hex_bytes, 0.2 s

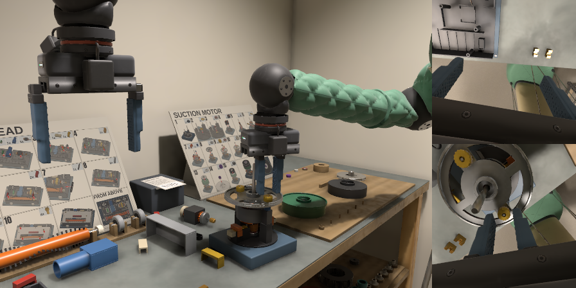R 111 230 743, 1 100 0, 95 -1 31, 26. L -164 98 489, 0 100 0, 79 0 62, 110. Base. Camera 1204, 0 18 98, 100 -1 0

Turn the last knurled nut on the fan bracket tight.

7FA7FB8017F38072F4C3F7FB8017FE800800800000800800800
